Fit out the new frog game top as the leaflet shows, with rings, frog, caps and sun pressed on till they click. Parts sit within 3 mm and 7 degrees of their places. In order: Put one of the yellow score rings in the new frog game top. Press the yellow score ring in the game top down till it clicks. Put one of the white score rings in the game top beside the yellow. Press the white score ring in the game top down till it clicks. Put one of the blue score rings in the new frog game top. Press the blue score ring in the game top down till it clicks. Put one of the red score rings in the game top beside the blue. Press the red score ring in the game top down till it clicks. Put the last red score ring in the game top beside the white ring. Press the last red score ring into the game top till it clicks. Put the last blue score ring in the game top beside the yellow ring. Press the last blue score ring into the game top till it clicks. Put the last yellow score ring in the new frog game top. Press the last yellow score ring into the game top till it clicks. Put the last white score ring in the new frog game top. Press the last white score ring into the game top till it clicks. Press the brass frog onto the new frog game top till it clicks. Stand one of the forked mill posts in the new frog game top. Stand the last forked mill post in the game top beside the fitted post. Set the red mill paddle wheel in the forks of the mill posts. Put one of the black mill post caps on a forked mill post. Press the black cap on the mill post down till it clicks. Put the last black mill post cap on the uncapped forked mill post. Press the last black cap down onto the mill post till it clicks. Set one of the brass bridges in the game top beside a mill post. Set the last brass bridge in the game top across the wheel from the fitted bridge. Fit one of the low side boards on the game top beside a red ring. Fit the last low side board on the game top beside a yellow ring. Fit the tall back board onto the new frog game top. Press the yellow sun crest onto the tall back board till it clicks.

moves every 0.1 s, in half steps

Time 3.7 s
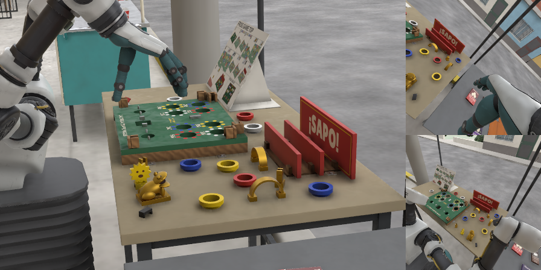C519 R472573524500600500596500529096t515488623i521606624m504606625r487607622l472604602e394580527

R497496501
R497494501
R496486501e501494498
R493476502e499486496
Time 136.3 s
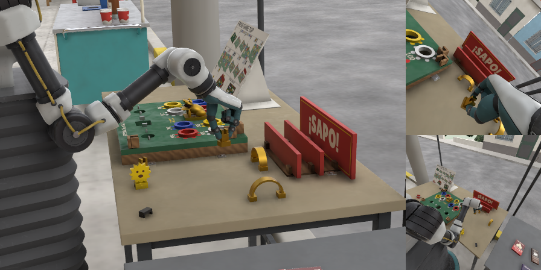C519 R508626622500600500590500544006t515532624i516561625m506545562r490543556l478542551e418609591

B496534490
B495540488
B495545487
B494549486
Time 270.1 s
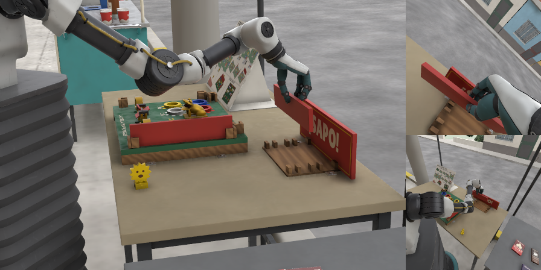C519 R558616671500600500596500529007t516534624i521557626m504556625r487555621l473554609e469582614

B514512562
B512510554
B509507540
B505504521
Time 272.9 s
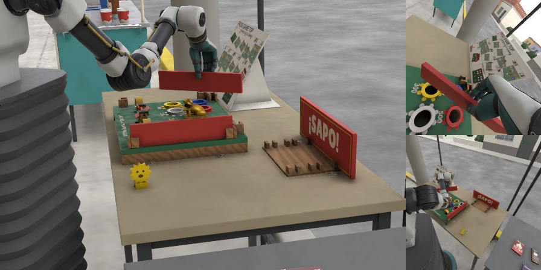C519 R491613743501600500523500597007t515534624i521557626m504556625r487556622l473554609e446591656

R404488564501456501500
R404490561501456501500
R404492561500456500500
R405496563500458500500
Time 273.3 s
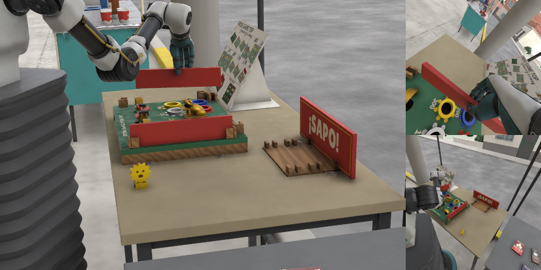C519 R473612756500600500494500600007t515534624i521557626m504556625r487555622l473554609e437587666

R411502560500462500500
R423512549500466500500
R449524529500478500500
R476528511
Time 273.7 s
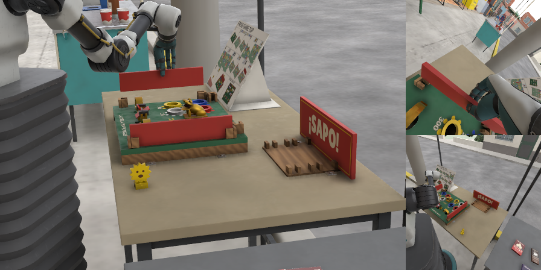C519 R460616765500600500474500597007t515534624i521557626m504556625r487555622l473554609e431582674

R494522500501498501500
R499510499
Rm500497499
hold
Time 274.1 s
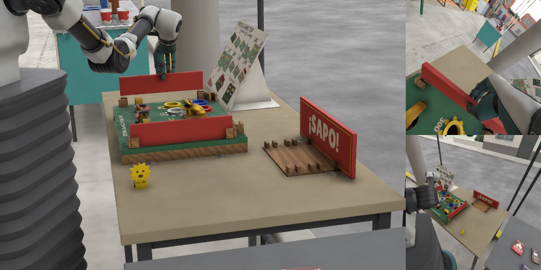C519 R460619765500600500474500597007t515534624i521557626m504557625r487555622l473554609e431582674

hold
R499500499496500499500
R500506500491500498500
R500510500
R499514499
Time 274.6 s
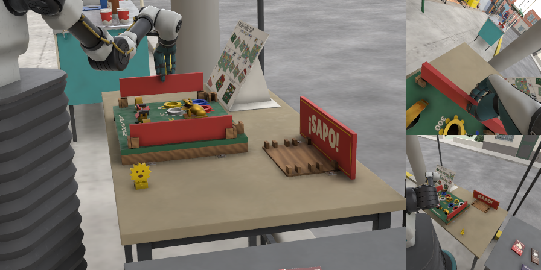C519 R460620765500600497474503596007t515534624i521557626m504557625r487555622l473554609e430581675

R497514497
R497510497
R497506497
hold
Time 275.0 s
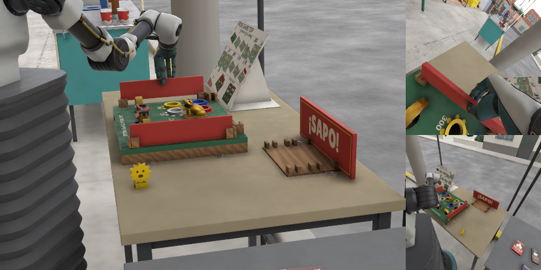C519 R460623765500600497474503596007t515534624i521557626m504557625r487555622l473554609e430581675

R499500499
hold
hold
hold
R497510497
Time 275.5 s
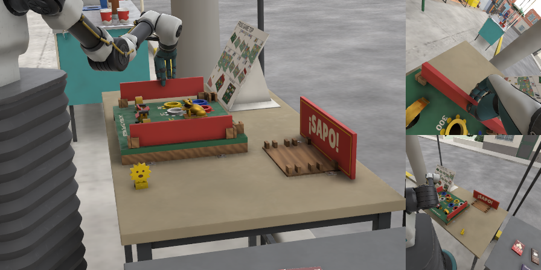C519 R461624765500600496474504596007t515534624i521557626m504557625r487555622l473554609e430581675

R497526497
R497526497
R499512499
hold
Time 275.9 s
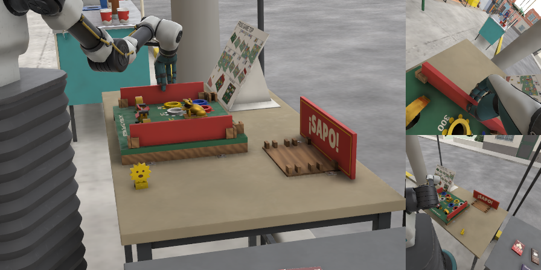C519 R461628765500600496474504596007t515534624i521557626m504557625r487555622l473554609e430582675

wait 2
R496496499t499507498i500495498m500498499
R496494499t501500500i500499500m500499500r500499500
R496474499t500498500i500502500m500502500r500502500l500502500
R498454496500502500500t500496500i500504500m500505500r500505500l500505500
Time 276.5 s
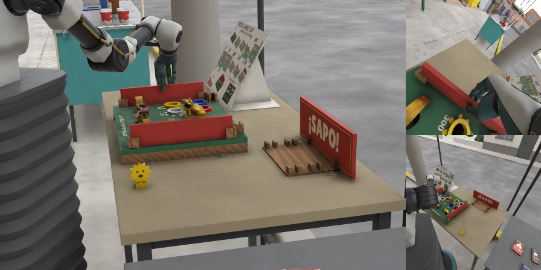C519 R460628765500600496474504596010t516532625i521558626m504557626r487555622l473554609e430582675

R507444490500504500500t499492499i500511499m500511499r500513500l500515500
R519456476500508500500t500494500m500509500r500511500l500514500
R544468454500518500500i500506500
R566476433500526500500i500501500
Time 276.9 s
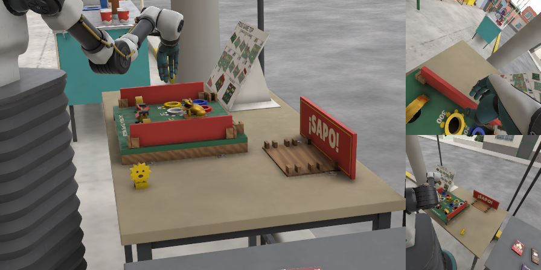C519 R464619761500600497480503598027t515526624i521568625m504567625r487568622l473569609e432584672

R581482417500532500500
R585486412500534500500t500501500r501500500
R586488411500536500500
R588488412500536500500
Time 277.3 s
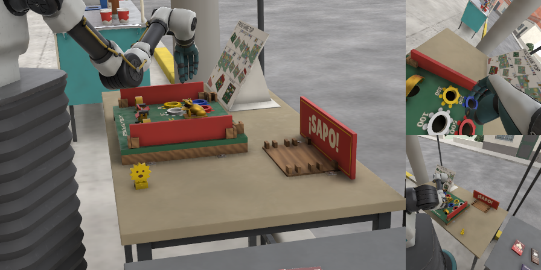C519 R481617744500600497502503600026t515526625i521568625m504567625r488568622l473570609e442591658

R586488414500536500500
R586488414500534500500
R585488412500534500500
R585488412500534500500
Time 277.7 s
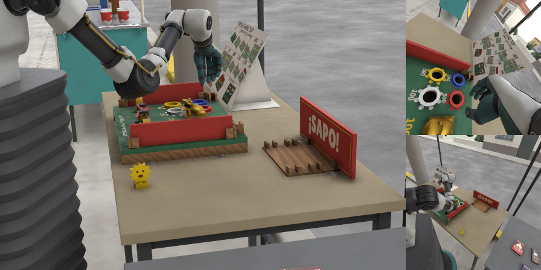C519 R499615727499600498526503597026t515526625i521568625m504567625r488568622l473570609e454593642

R586488411500536500500
R586488414501536499500
R588490412501536499500
R586488411500534500500
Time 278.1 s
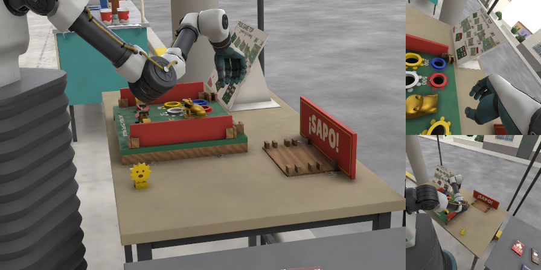C519 R516614710499600499549502587026t515526625i521568625m504567625r488568622l473570609e466588624

R586488411500534500500
R585488412499536499500
R586488414500536497500
R586488414501536499500
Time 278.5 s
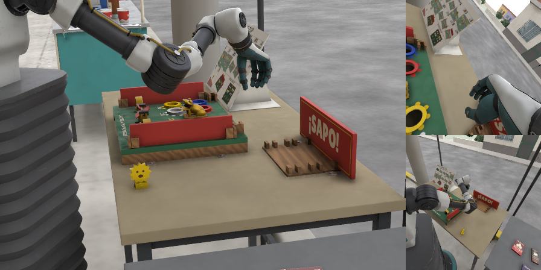C519 R534612692498600499568502573026t515527625i521568625m504567625r488568622l473570609e475578608

R586488414501534499500
R585488412500534500500
R588488412499536499500
R588488412499536499500
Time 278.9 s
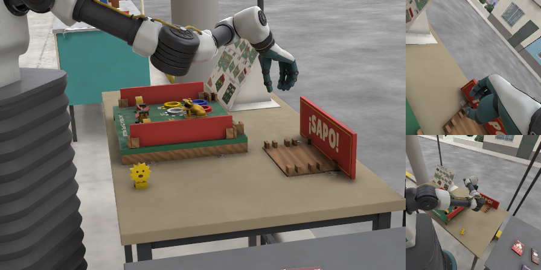C519 R551610675498600500583502555026t515527625i521568625m504567625r488568622l473570609e481565598

R586488414500536497500
R586488411500536497500
R585488412501536499500
R581490417500532500500
